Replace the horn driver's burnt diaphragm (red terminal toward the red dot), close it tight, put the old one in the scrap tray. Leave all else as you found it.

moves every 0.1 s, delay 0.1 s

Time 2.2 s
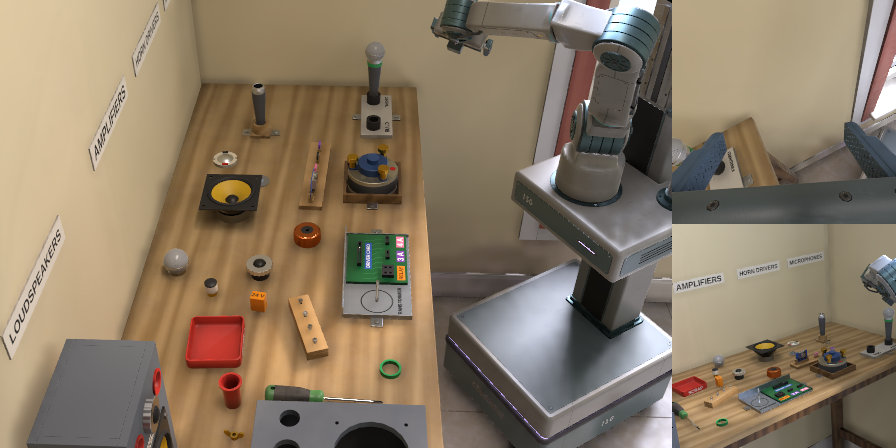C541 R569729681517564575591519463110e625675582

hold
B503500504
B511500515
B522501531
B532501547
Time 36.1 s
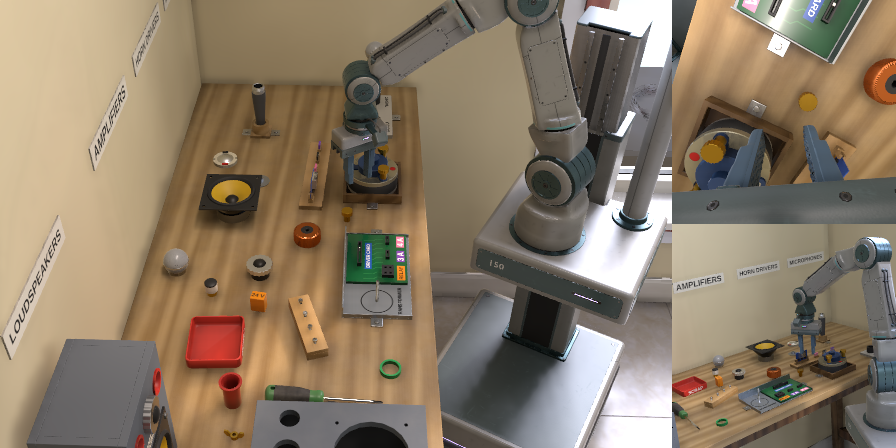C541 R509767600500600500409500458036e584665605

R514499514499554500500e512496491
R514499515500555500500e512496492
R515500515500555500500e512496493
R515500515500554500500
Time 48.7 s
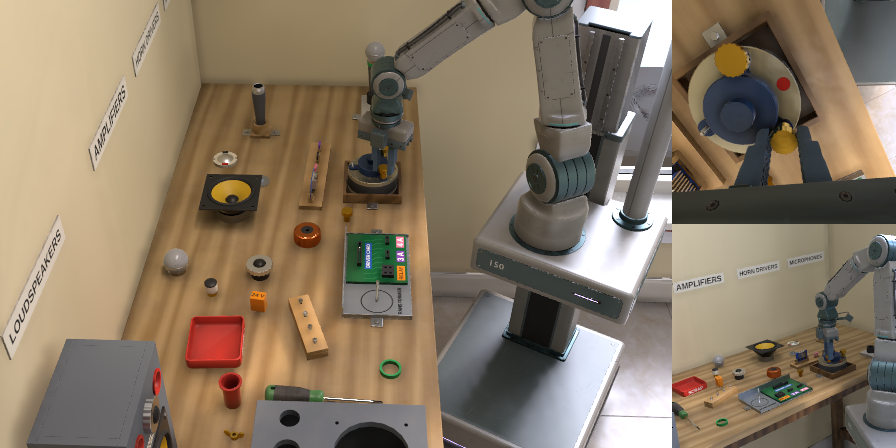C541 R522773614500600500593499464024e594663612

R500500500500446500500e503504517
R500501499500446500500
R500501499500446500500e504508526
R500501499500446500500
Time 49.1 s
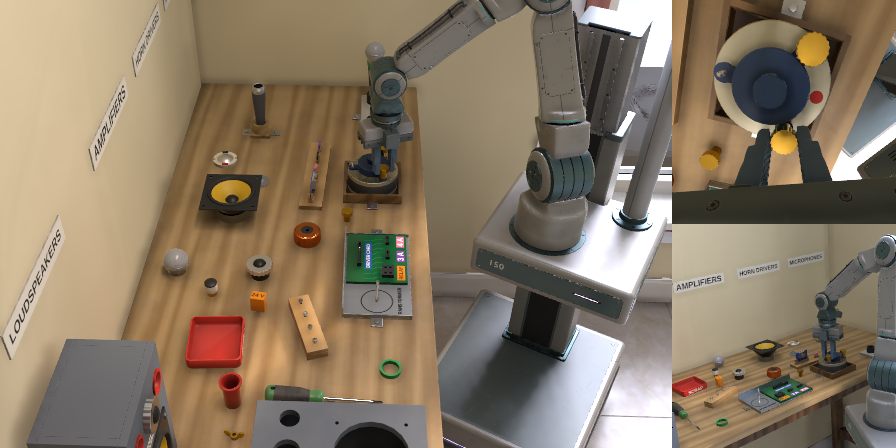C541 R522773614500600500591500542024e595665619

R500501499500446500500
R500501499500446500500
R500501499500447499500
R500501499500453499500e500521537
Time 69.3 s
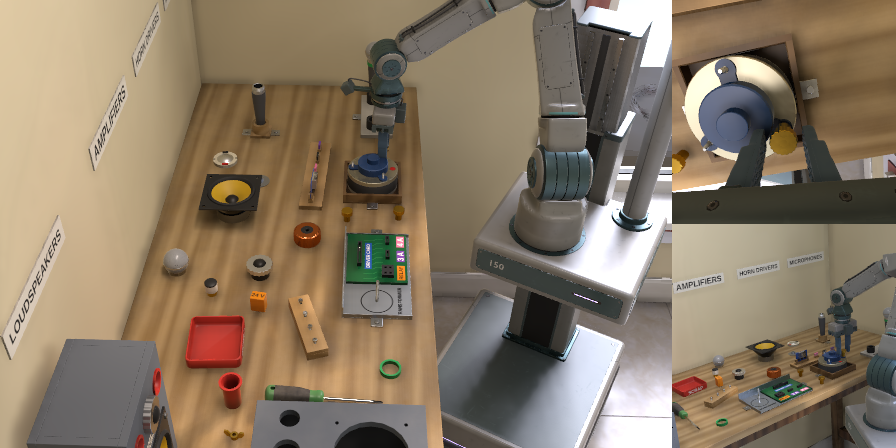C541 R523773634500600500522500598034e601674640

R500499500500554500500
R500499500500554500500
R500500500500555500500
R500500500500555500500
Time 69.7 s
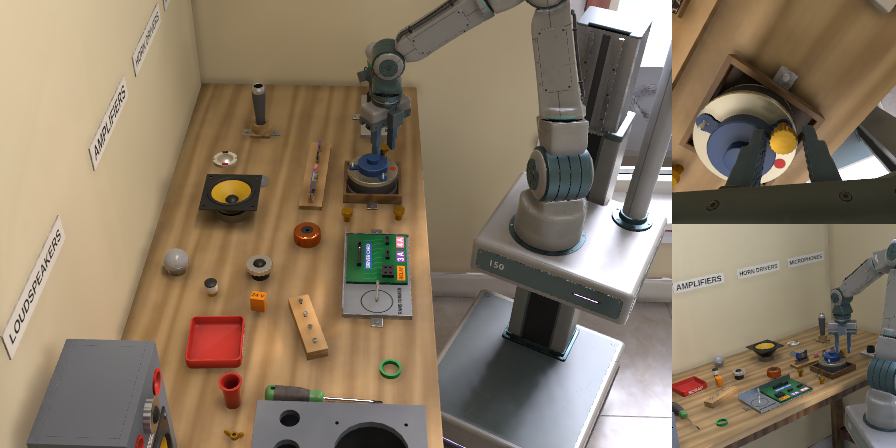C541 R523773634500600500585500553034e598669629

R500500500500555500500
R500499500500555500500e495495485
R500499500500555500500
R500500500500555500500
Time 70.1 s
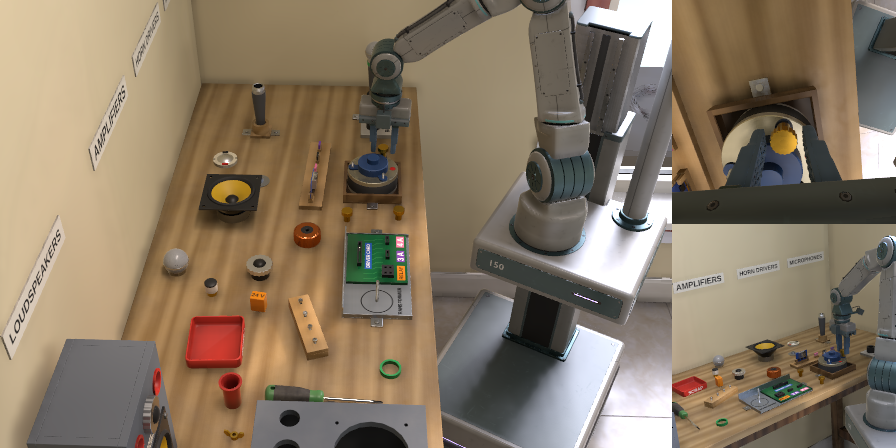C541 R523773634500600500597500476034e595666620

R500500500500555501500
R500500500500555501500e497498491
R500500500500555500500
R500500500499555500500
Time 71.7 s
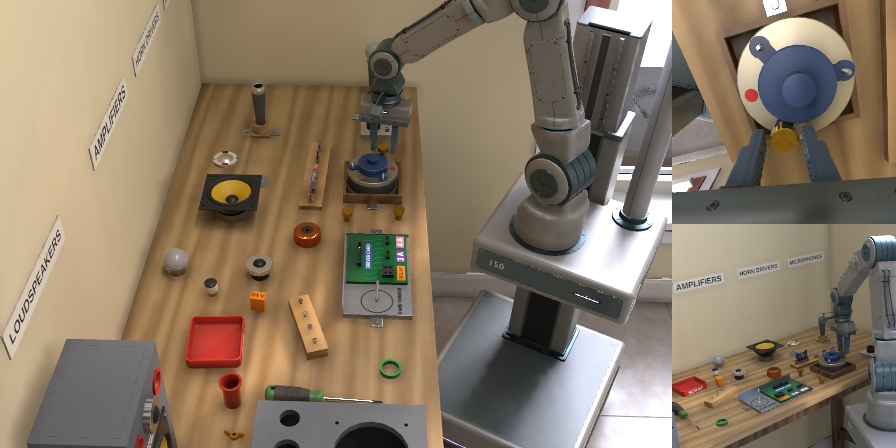C541 R523773634500600500405500530034e590663608

R500500500500555500500
R500500500500555501500
R500500500500555501500e500500499
R500500500500555500500
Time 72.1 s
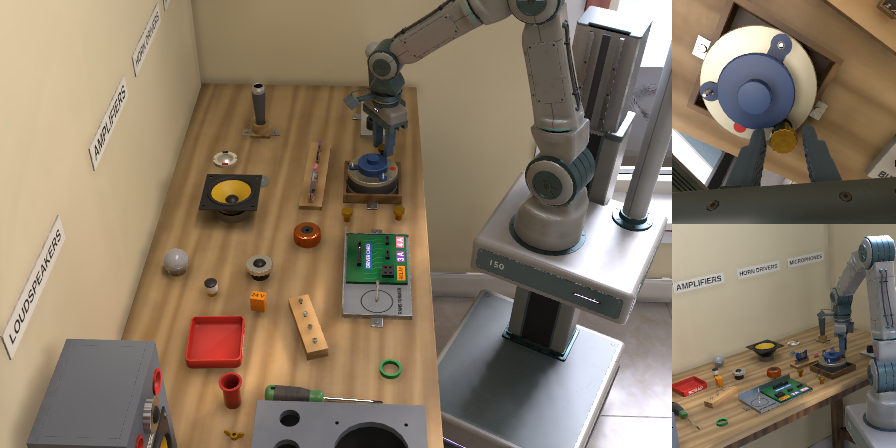C541 R523773634500600500456500590034e589663605

R500500501500549500500
R499500499500541500500
R500499499500525501500
hold
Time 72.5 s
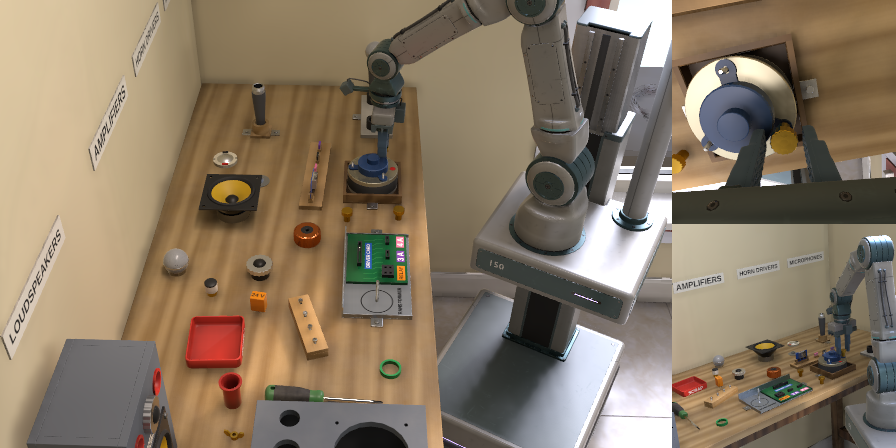C541 R523773634501600500520500598034e588663605

R500500500500501500500
hold
R500500500500500500467
hold
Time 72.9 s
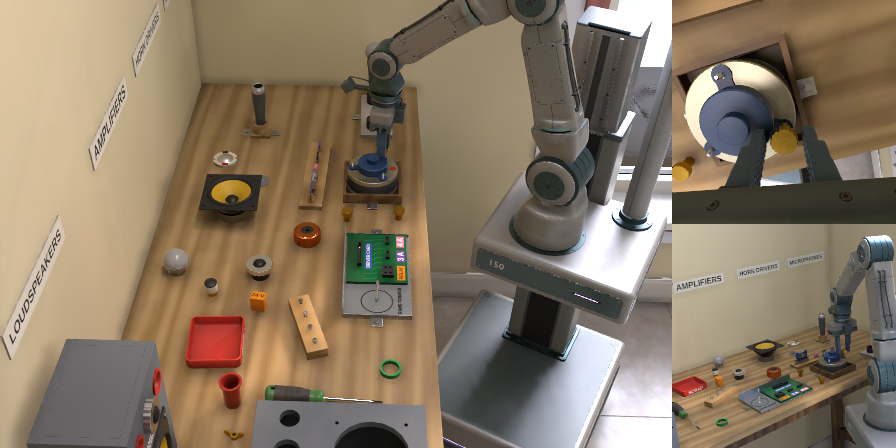C541 R523773634500600500523500597033e588663604

hold
hold
R501500500500498500500
R501500500500486500500
R501500500500472500500
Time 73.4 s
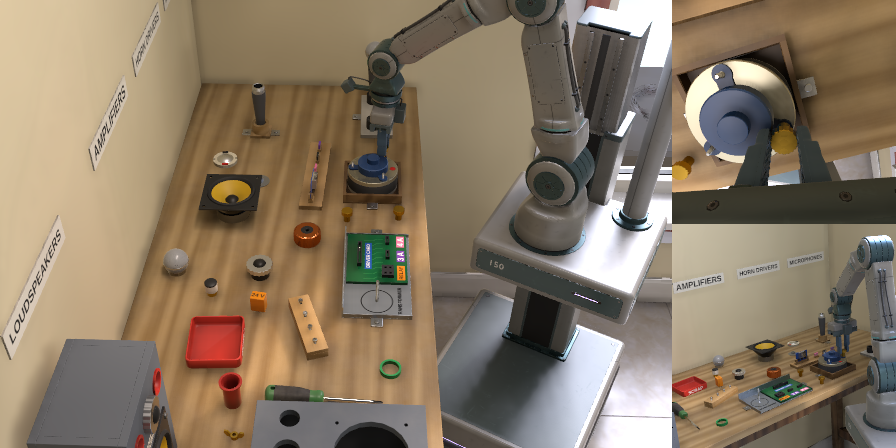C541 R523773634500600500520500598023e588663604

R501500500500459499500
R501500500500450499500
R501500500500446499500e503501506
R501500500500446499500
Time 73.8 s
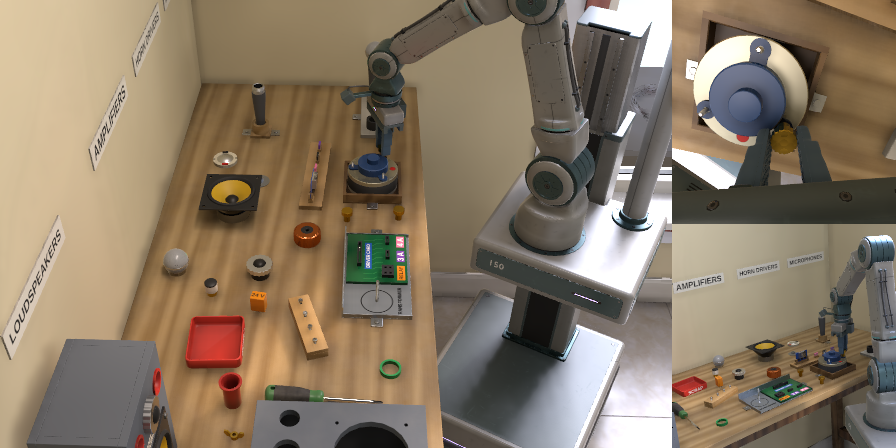C541 R523773634500600500459500591023e588663605

R501500500500446499500
R500500500500445499500
R500500500500445499500
R500500500500446500500e503500506
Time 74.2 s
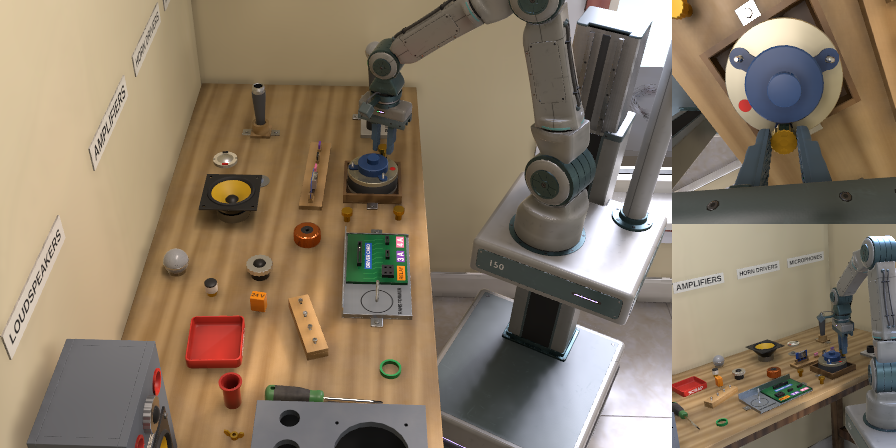C541 R523773634500600500406500535023e589664607

R500500500500446499500
R500500501501446499500
R500500501501445500500
R500500501500445500500e503501507
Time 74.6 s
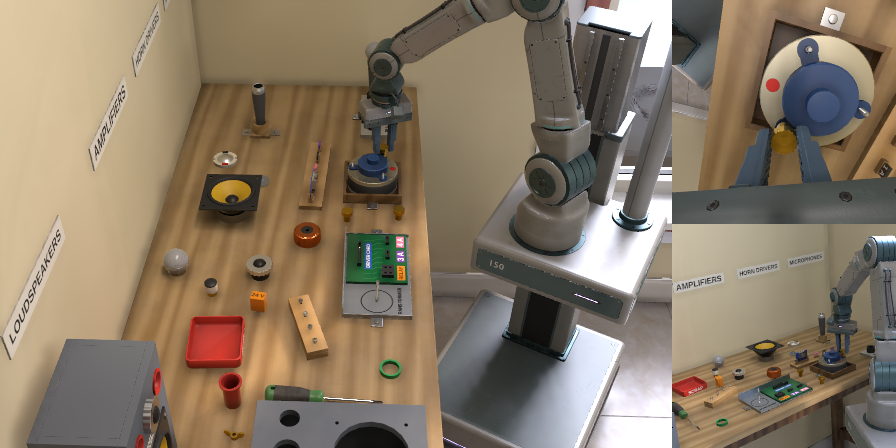C541 R523773634500600500409500459023e590664609

R500500500500446499500
R500500500501446499500
R500500500501446499500
R500500500501446500500e503501508
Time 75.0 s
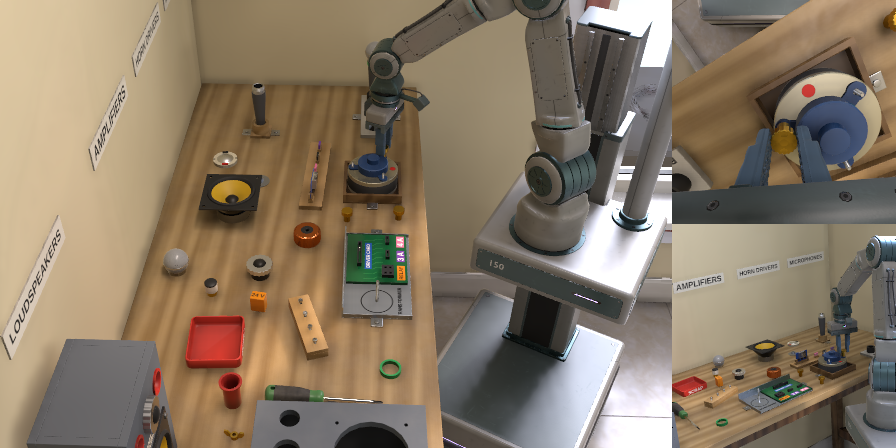C541 R523773634500600500466500406023e591664611

R500500500500445500500
R500500500500445500500
R500500500501446499500
R500500500501446499500
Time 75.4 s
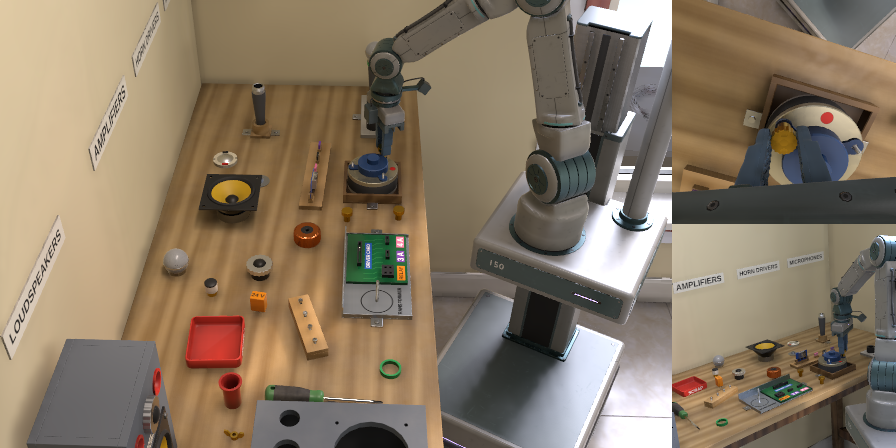C541 R523773634500600500543500410023e593664614

R500500500500446500500e504503511
R500500500500446500500
R500501500500446500500
R500501500500446499500e505504515
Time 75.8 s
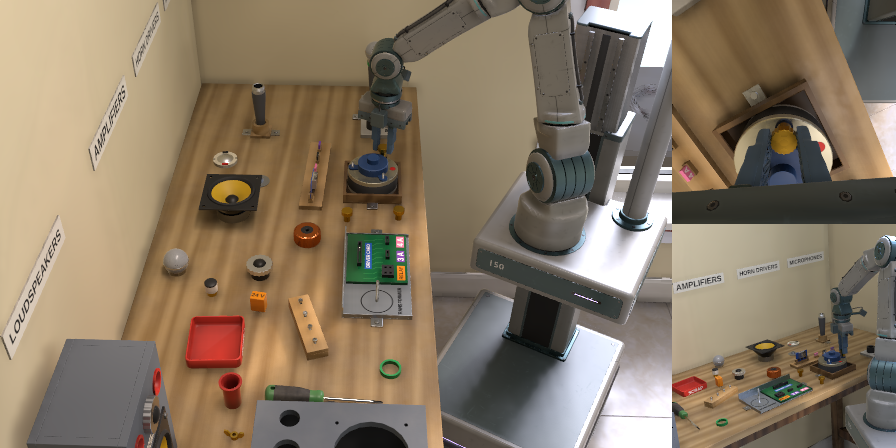C541 R523773634500600500594500466023e594665618

R500501500500445499500
R500501500500445499500
R500501499500446499500e506507521
R500501499500446499500
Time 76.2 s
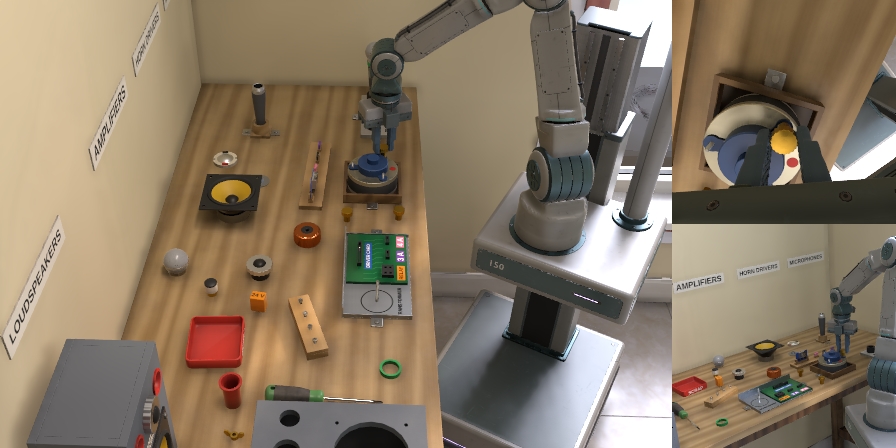C541 R523773634500600500590500544023e596667624

R501501499500446499500
R501501499500447499500
R501501499500452499500
R501501499499460499500
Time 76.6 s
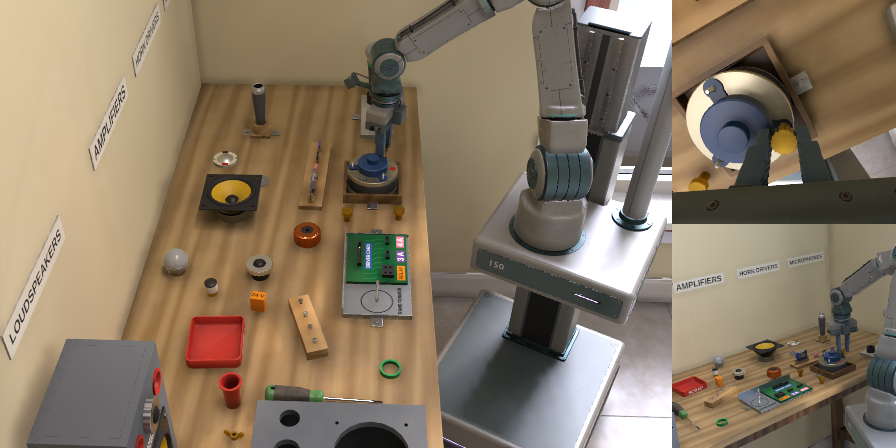C541 R523773634500600501534499594023e599671633

R501501500500475499500e503510518
hold
hold
R501501499500500500510
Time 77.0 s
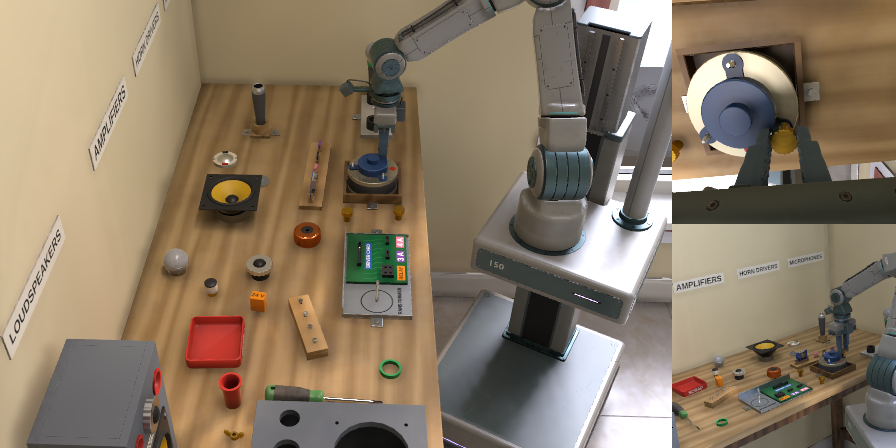C541 R523773634500600500504500600023e601674640

hold
R500501500500502500500
R500500500500514499500
R500500500500529500500
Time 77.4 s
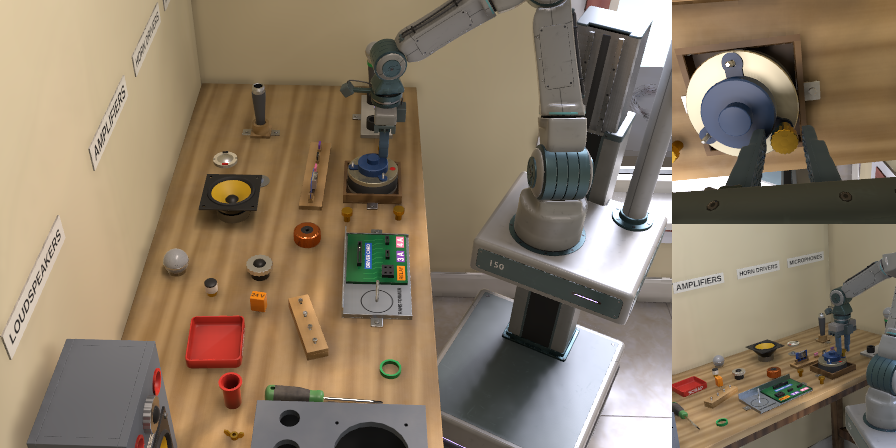C541 R523773634500600500507500600033e601674640

R500500500500542500500
R500500500500550500500
R499499500500553500500
R499499500500554501500
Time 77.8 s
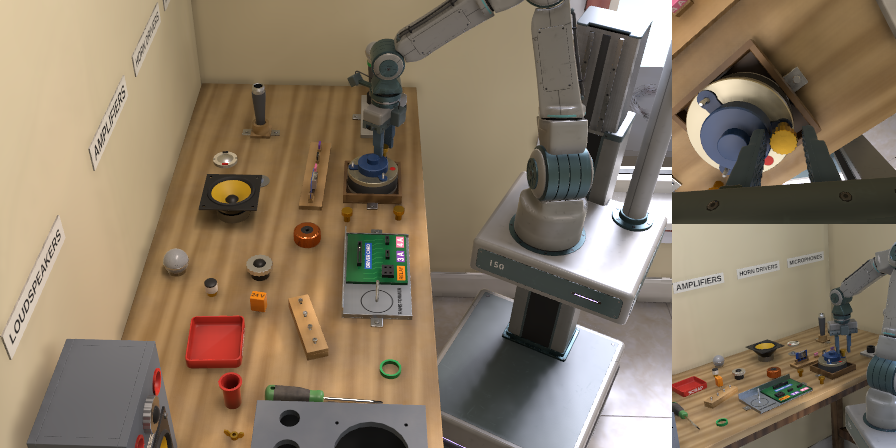C541 R523773634501600500565499576033e598670632

R500500500500554501500
R500500500500554500500
R500500500500554500500e495496485
R500499500500554500500
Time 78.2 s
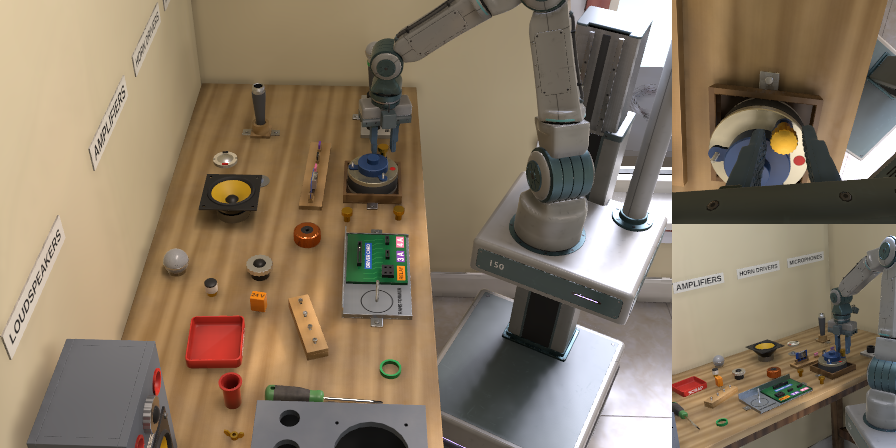C541 R523773634501600500600499508033e595666622

R501500501500554500500
R500500500500554500500
R500500500500554500500e496497491
R500500500500554500500
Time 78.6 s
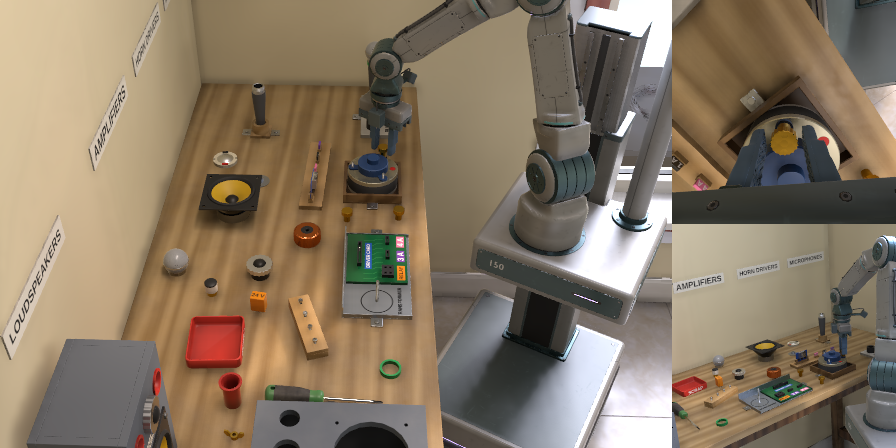C541 R523773634500600500576500435033e593665617

R500500500500554500500
R500500500500554500500
R500499500500554500500e498499494
R500500500500554500500
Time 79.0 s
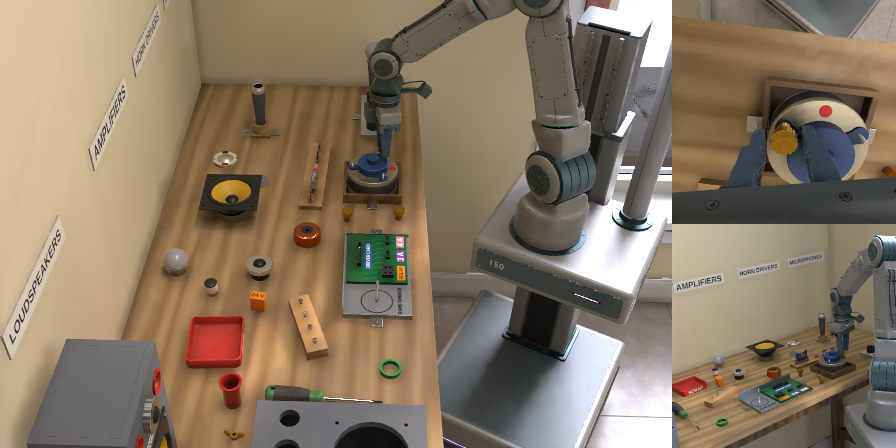C541 R523773634501600500507500400033e592664613

R500500500500554500500
R500500499500554501500
R500500500500555501500
R500500500500555500500e499500497
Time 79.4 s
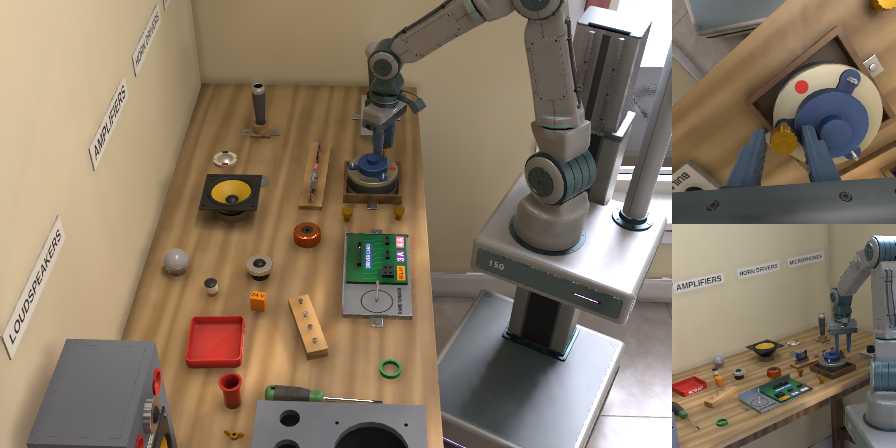C541 R523773634500600500434500425033e591664610

R500500500500554500500
R500500500500554500500
R500500499500554500500
R500500500500554500500
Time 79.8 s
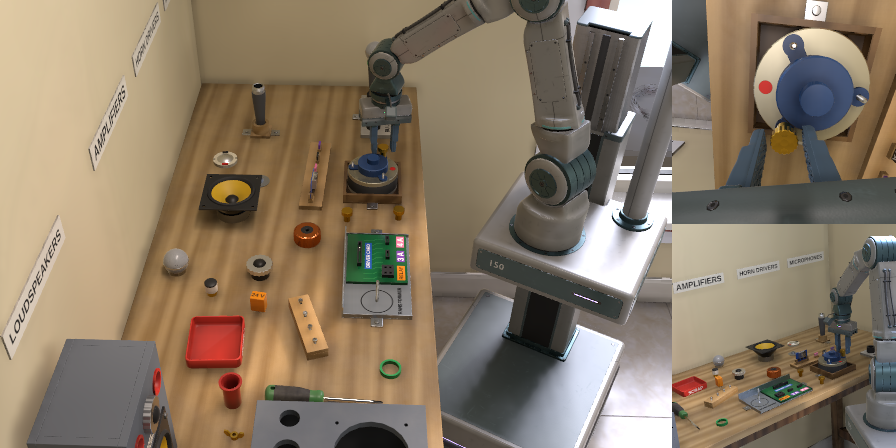C541 R523773634501600500400501494033e590664608

R500500501500554501500
R500500500500554501500e500499498
R500500500500554500500
R500500500500555500500
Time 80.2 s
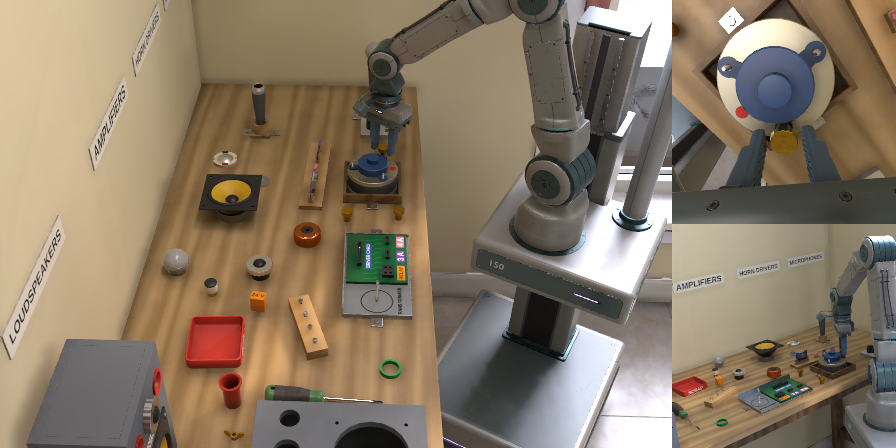C541 R523773634500600500425500566033e589663607

R499500499500555501500
R500500500500553501500
R501500500500548500500
R500500500500540500500
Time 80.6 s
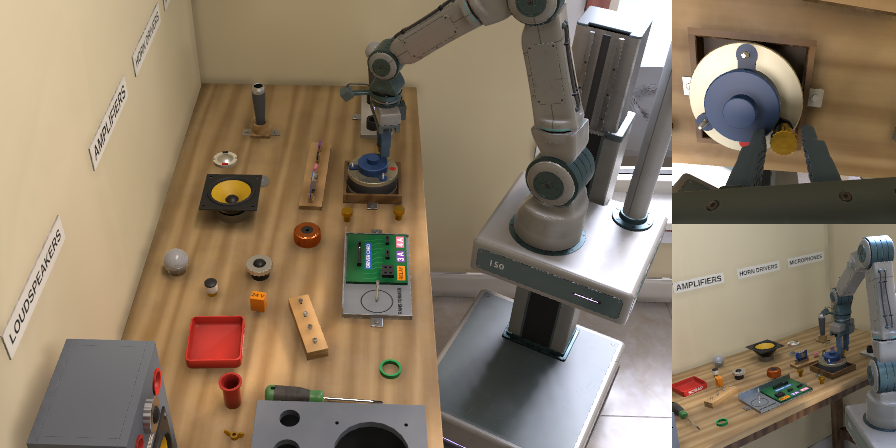C541 R523773634500600500494500600033e588663605

R500499500500524500500
R500499500500509500500
R500500500500502500500
hold
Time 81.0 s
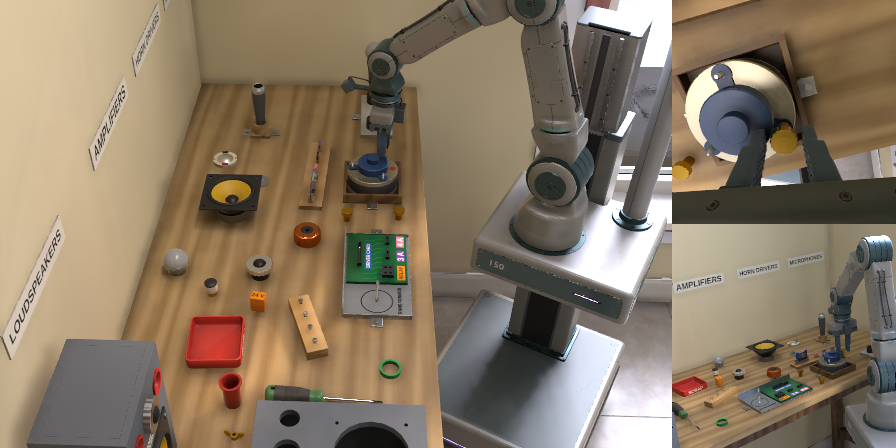C541 R523773634501600500523500597033e588663604

R500500500500500500467
R500500500
hold
hold
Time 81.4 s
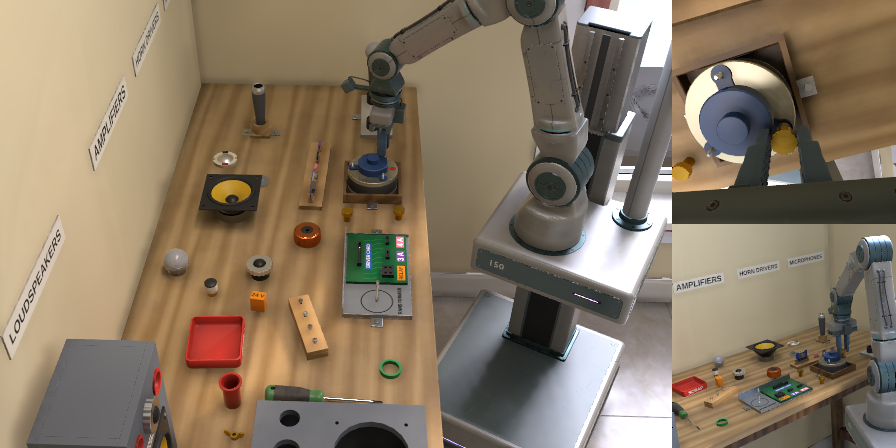C541 R523773634501600500524500597024e588663604

R500500500500498500500e502500504
R500500500500486500500
R500500500500471500500
R500500500500458500500
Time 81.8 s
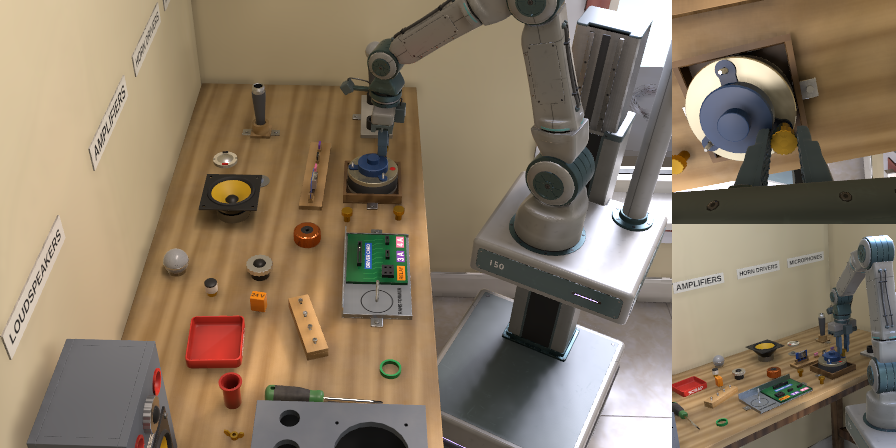C541 R523773634501600500510500599024e588663605

R500500500500450500500
R500500500500447500500
R500500500500446499500
R500500500501446499500e502501506
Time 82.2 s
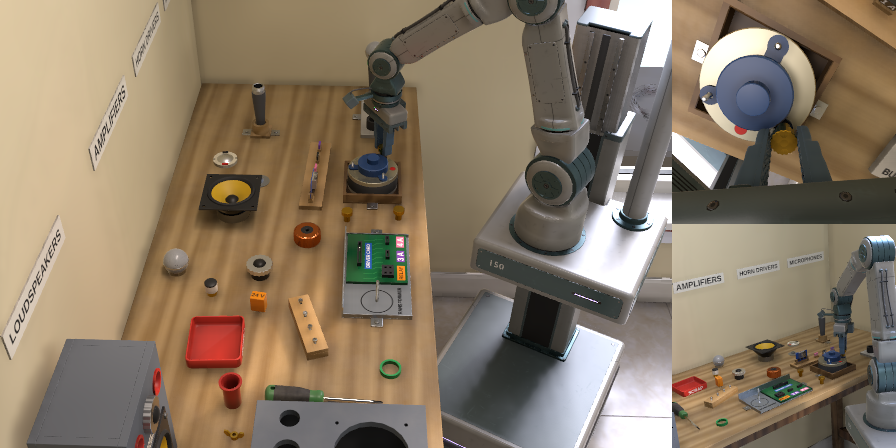C541 R523773634500600500442500582024e589663606

R500500500501446500500
R500500500500446500500
R500500500500445500500
R500500500500445499500
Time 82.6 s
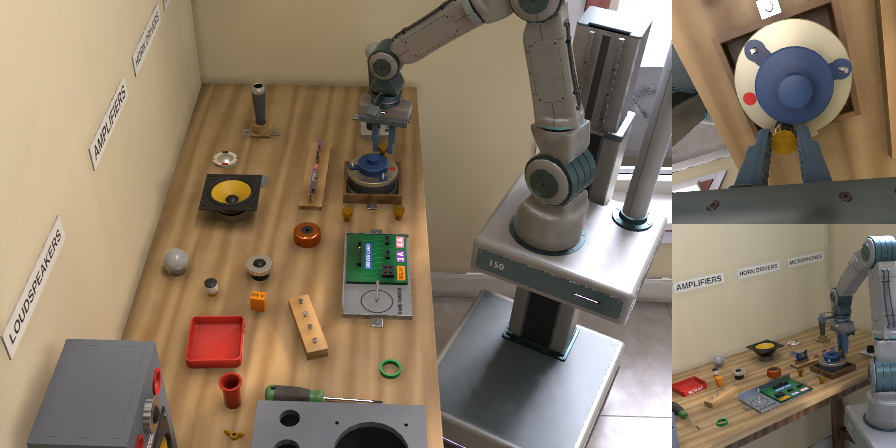C541 R523773634500600500401500517023e590664607

R500500500500446499500
R500500500500446499500e503501507
R500500500500445499500
R500500500500445499500
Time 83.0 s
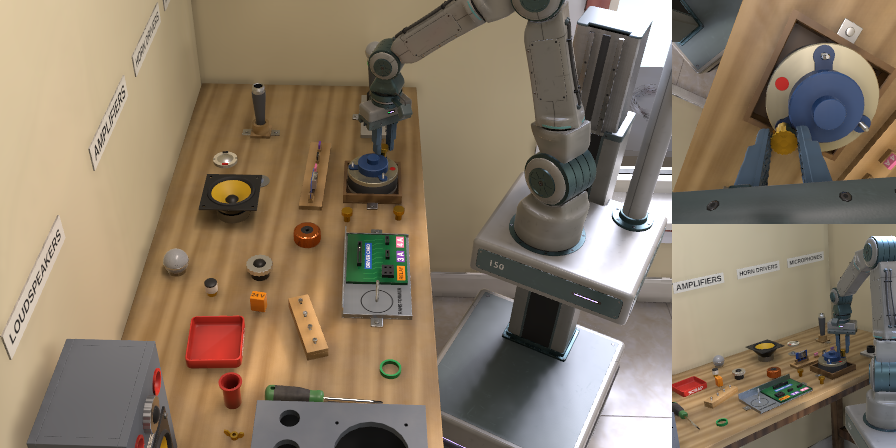C541 R523773634500600500419500441023e590664609

R500500500501446499500
R500500500501446500500e502501507
R500500500501446500500
R500500500500446499500
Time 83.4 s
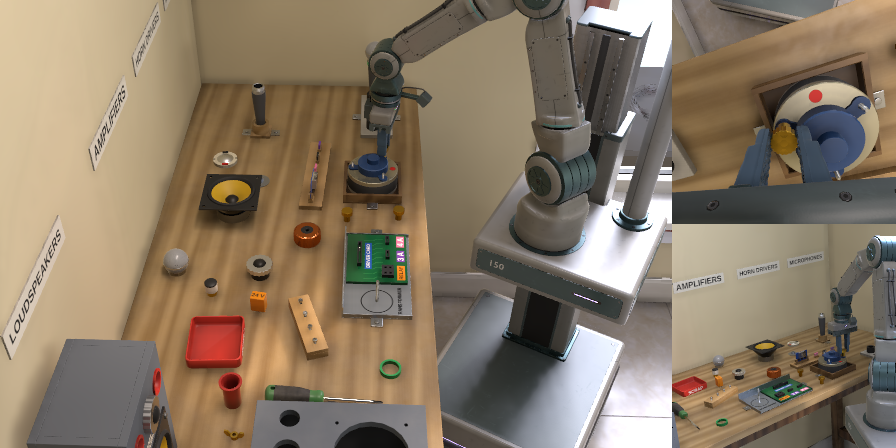C541 R523773634500600500485500401023e591664612

R500500500501446499500
R500500500501445500500e504502509
R500500500500445500500
R500499500500446500500
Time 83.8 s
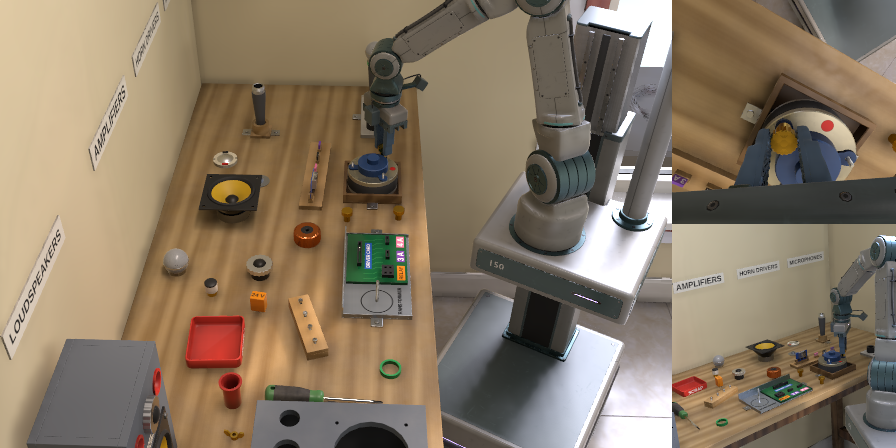C541 R523773634501600500560500420023e593664615

R500499500500446500500
R500499500500446500500e505503512
R500499500500446500500
R500499500500446499500
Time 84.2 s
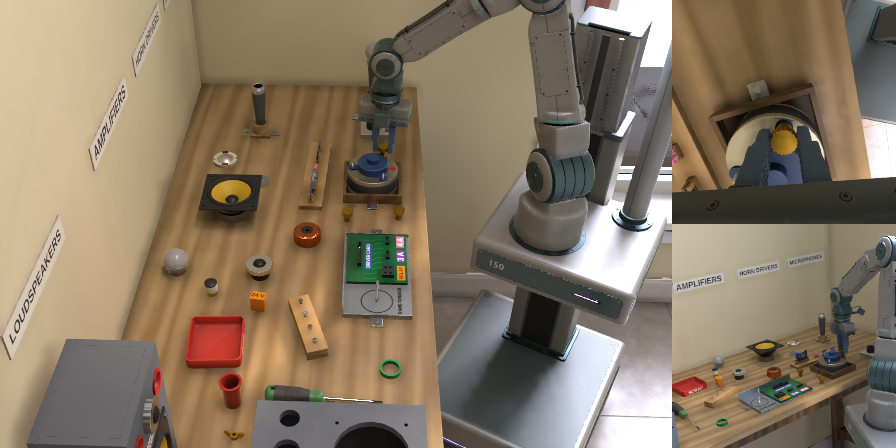C541 R523773634500600500599500486023e594665619

R500499499501446499500e505504516
R500499499500446500500
R500499499500446500500
R500499499500445499500
